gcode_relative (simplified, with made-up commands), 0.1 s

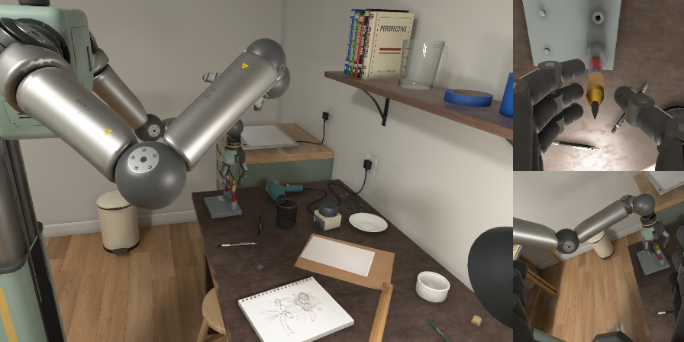R 496 -56 1354, -12 96 -25, 92 1 -38, 126, tips 0 -75 145, 23 74 147, 0 74 147, -23 74 147. L 578 365 901, 1 -1 -100, 100 6 1, 27, tips 0 23 144, 23 -20 146, 0 -21 147, -23 -21 147. Base. Camera 313 -984 1520, 24 89 -38, 97 -25 3

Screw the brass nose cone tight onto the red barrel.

T2 G91 G1 X-0.3 Y0.5 Z-0.1 A-0.1 B0.1 C12.1 S26.5
